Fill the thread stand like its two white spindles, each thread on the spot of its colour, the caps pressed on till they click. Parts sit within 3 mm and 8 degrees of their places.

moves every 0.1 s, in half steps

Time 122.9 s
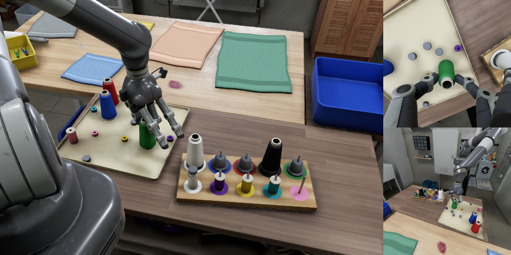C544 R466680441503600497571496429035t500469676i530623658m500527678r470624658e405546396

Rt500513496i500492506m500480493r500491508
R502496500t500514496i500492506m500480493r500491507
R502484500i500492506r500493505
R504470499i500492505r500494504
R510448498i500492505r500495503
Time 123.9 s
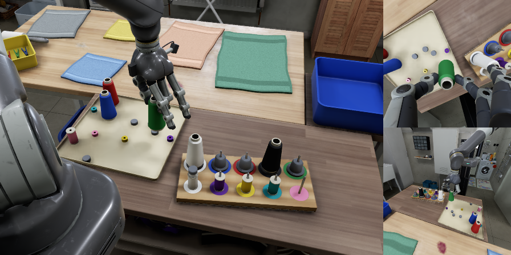C544 R477656438503600498571497429033t500470675i530598675m500526678r470602673e410530390

R581438478e549466497
R585446477i500497501r500496502e551472500
R587454475e554478503
R592460474e557482505
R594466473r500498501e562488508
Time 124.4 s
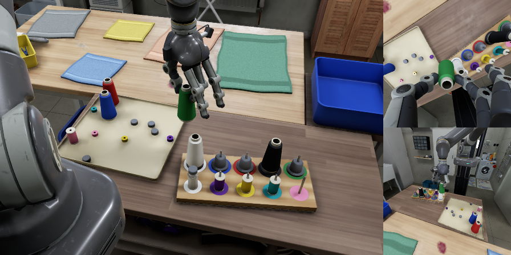C544 R500641432502600498571497429033t500470675i530594676m500526678r470596676e425523390

R595470475e563492507
R597476475e566496509
R598480472e568502508
R598486472e570506508
R598490472e572510507
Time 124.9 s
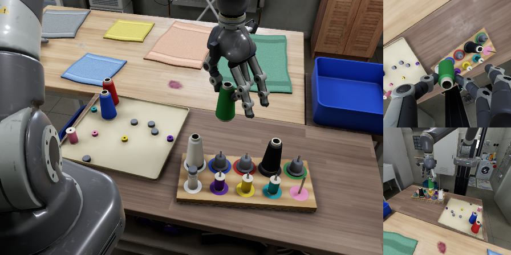C544 R527635424502600497571497429033t500470675i530594676m500526678r470595677e443522393

R598496472e574514507
R598500472e576518506
R598506472e577522504
R598512472e579530504
R596520473
